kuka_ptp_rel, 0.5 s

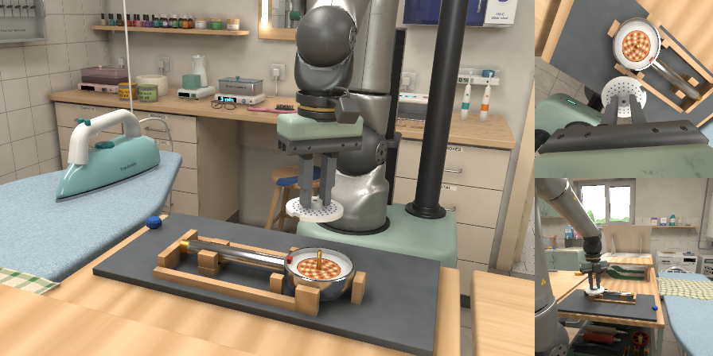R joints 19 -6 17 126 2 59 -43, 370 -7 987, 0 0 -100, 63 -77 0, 20. Torso joints 428. Camera 1005 137 1240, -89 -31 -33, -33 94 2

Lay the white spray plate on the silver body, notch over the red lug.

PTP_REL {A1 -2.13, A2 9.08, A3 2.97, A4 -9.99, A5 -3.21, A6 1.27, A7 57.19}
GRIP(16.0)
